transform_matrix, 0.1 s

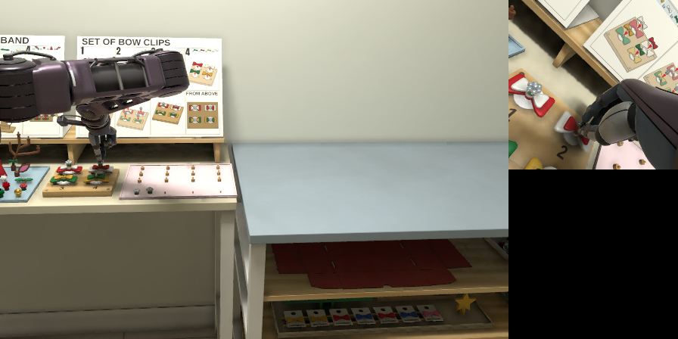R 489 -25 65, 0 0 -100, 91 42 0, 2, tips 12 32 105, 20 47 105, 5 45 104, -8 34 55, -18 33 50. Base. Camera -618 -817 578, 88 28 -38, 31 -95 3
matrix: -0.419 0.908 0.004 0.489 0.908 0.419 0.000 -0.025 -0.001 0.004 -1.000 0.065; gripper: 0.002; thumb: 0.012 0.032 0.105; index: 0.020 0.047 0.105; middle: 0.005 0.045 0.104; ring: -0.008 0.034 0.055; little: -0.018 0.033 0.050
base: 0.000 0.000 0.000

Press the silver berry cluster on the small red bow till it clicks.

matrix: -0.419 0.908 0.001 0.488 0.908 0.419 0.000 -0.026 0.000 0.001 -1.000 0.055; middle: 0.005 0.047 0.105
